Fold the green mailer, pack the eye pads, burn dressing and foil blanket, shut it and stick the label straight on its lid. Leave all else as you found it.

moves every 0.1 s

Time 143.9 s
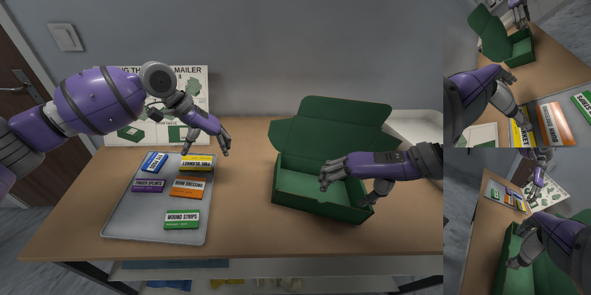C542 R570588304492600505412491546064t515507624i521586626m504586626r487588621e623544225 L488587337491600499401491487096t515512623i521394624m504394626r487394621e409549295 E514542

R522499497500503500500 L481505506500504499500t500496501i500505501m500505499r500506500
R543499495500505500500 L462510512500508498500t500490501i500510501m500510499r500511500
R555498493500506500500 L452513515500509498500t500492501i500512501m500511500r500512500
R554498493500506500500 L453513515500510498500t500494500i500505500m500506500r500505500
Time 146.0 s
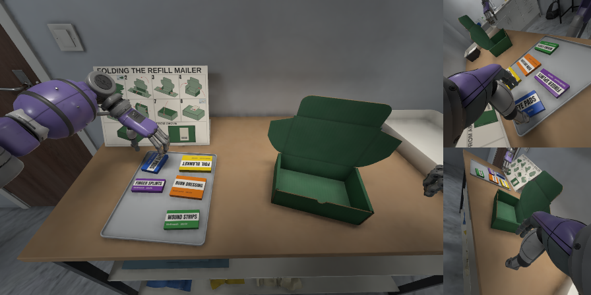C542 R626586298493600506425491565064t515507624i521586626m504586626r487588621e624540214 L440600352498600501402498522075t515498624i521409626m504408625r487408621e403551290 E514542

L499514500
L499528500500501500500
L499533499
L500527500
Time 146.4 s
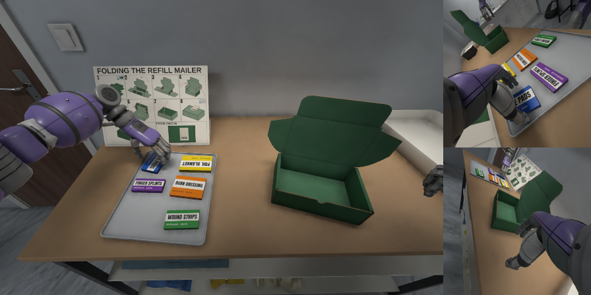C542 R626586298493600506425491565064t515507624i521586626m504586626r487588621e624540214 L439610351498600500403498523075t515498624i521409626m504408625r487408621e405554290 E514542

L499519500
L500512500
L500506499
hold
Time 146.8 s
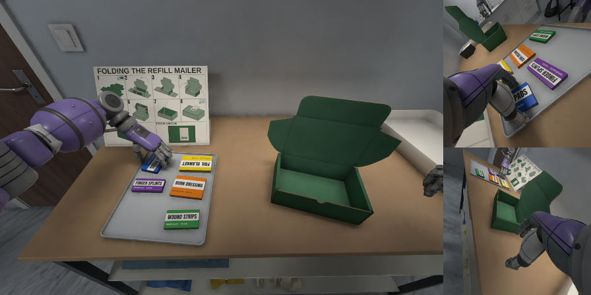C542 R625586298493600506425491565064t515507624i521586626m504586626r487588621e624540214 L439614352498600501403498522076t515499624i521409626m504408625r487408621e405556290 E514542

L500504500
Lt500498501
Lt500495501i500502500m500503500r500503500
Lt500493500i500504500m500505500r500505500
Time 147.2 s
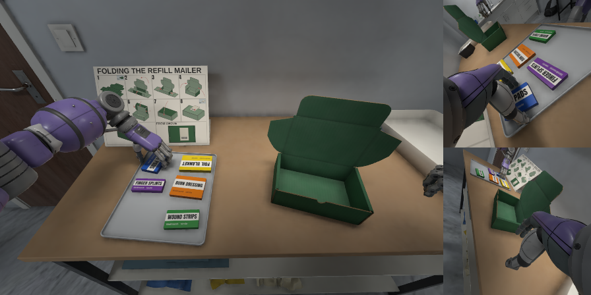C542 R625586298493600506425491565064t515507624i521586626m504586626r487588621e624540214 L439614352497600501403497522075t515499624i521409626m504409625r487409621e405556290 E514542

L499504500t500495500i500504500m500505500r500505500
Lt500495500i500504500m500505500r500505500
Lt500493500i500504500m500505500r500505500
Li500504500m500505500r500505500
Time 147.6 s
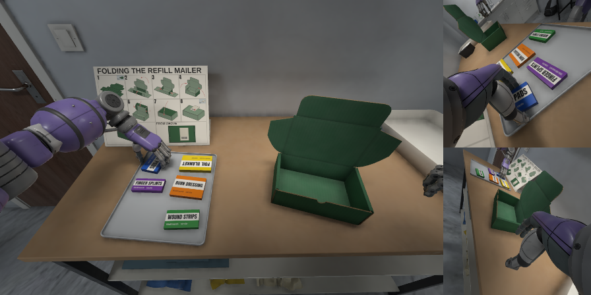C542 R625586298493600506425491565064t515507624i521586626m504586626r487588621e624540214 L439614352497600501403497522068t515498624i521415626m504416625r487415621e405556290 E514542

Li500504500m500505500r500505500
Lt500492501i500504500m500505500r500505500
Li500505500m500505500r500505500
Li500505500m500505500r500505500
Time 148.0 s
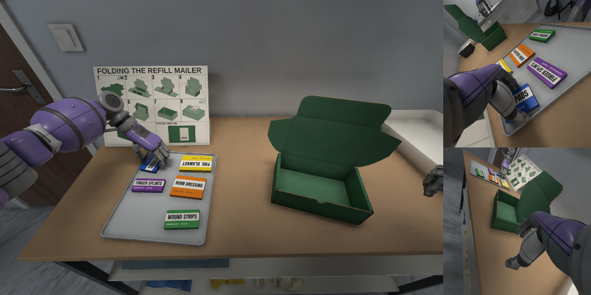C542 R625586298493600506425491565064t515507624i521586626m504586626r487588621e624540214 L439614352497600501403497522062t515498624i521420626m504422625r487422621e405556290 E514542

Li500505500m500505500r500505500
Lt500493500i500505500m500505500r500505500
Li500505500m500505500r500505500
Lt500498500i500506500m500500499r500505500
Lt500496501i500501500m500501500r501500500
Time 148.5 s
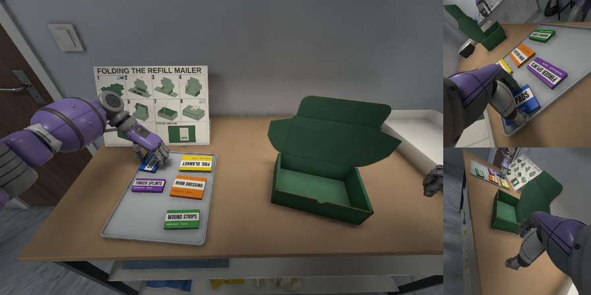C542 R626586298493600506425491565064t515507624i521586626m504586626r487588621e624540214 L439614352497600501403497522057t515498624i521426626m504426626r487427622e405556290 E514542

Lt500490500i500503499m500502499r500501500
Lt500482500i500505498m500504499r500501500
Lt500478499i500508498m500505498
Lm500505499r500503499
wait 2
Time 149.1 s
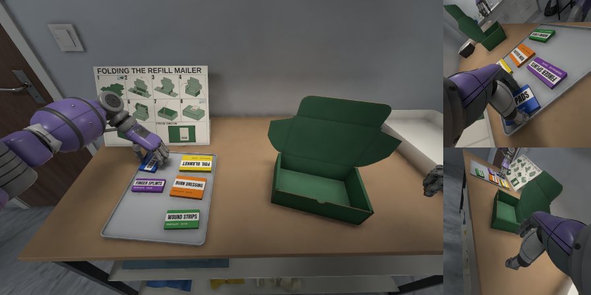C542 R626586298493600506425491565064t515507624i521586626m504586626r487588621e624540214 L439614352497600501403497522055t515497624i521427625m504427625r487428621e405556290 E514542

hold
Lr500502500
hold
L501503499
L501500499
L501494499
L501478500
L500465500
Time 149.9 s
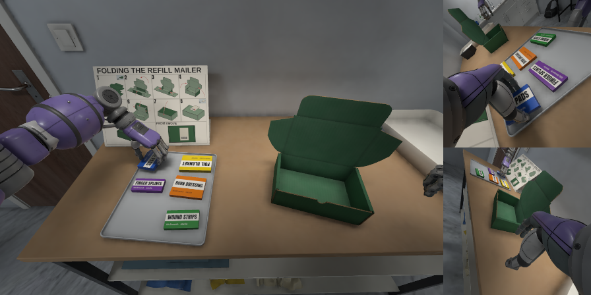C542 R626586298493600506425491565064t515507624i521586626m504586626r487588621e624540214 L439608352498600501403498523054t515496624i521427625m504427625r487428622e405555289 E514542

L500473500
hold
L500499500
L500500500
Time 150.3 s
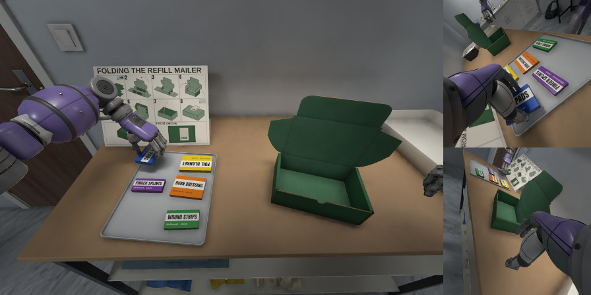C542 R626586298493600506425491565064t515507624i521586626m504586626r487588621e624540214 L439603351498600501403498522054t515496624i521427625m504427625r487428622e404553289 E514542

L502496499
L513480496
L525464493500499500500e495486500
L538463491500494500500
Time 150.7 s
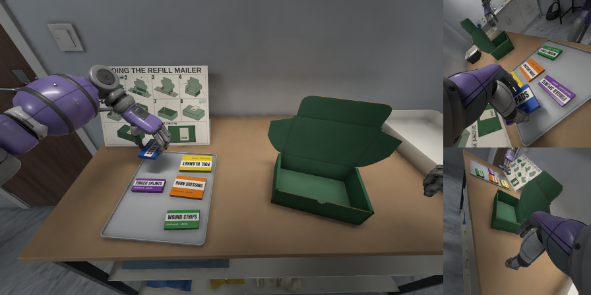C542 R626586298493600506425491565064t515507624i521586626m504586626r487588621e624540214 L446594350498600501402498521054t515496624i521427625m504427625r487428622e403550289 E514542

L547474489499488500500
L554487488499484499500
L556495488500481499500
L557500488500480500500
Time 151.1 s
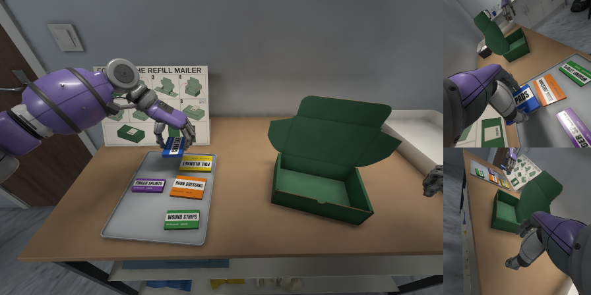C542 R626586298493600506425491565064t515507624i521586626m504586626r487588621e624540214 L468589345498600500400498497054t515496624i521427625m504427625r487428622e402549289 E514542

L557501488500480499500e509502507
L557501488500480499500
L556500488500480499500
L558500488500479499500
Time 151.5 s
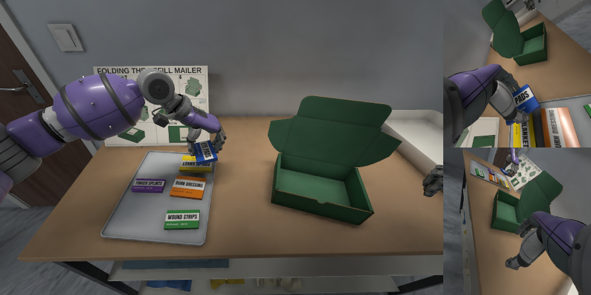C542 R626586298493600506425491565064t515507624i521586626m504586626r487588621e624540214 L489589341498600499404498472054t515496624i521427625m504427625r487428622e408551293 E514542

L556500488500480499500i500508499m500505499r501503499
L557500488500480500500
L557500488500480500500
L557501488500479500500e548503518
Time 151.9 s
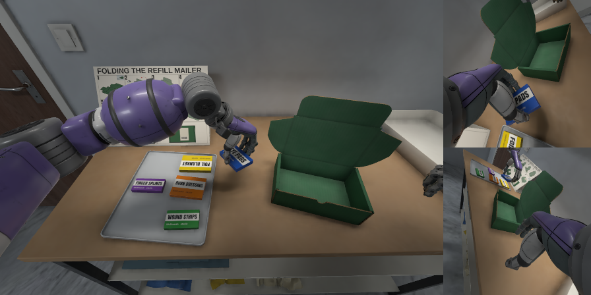C542 R626586298493600506425491565064t515507624i521586626m504586626r487588621e624540214 L516589336498600498418497443054t515496624i521427625m504427625r488428621e423553301 E514542

L556500488501479499500
L557500488501480500500
L557501488500480500500
L557500488500479500500
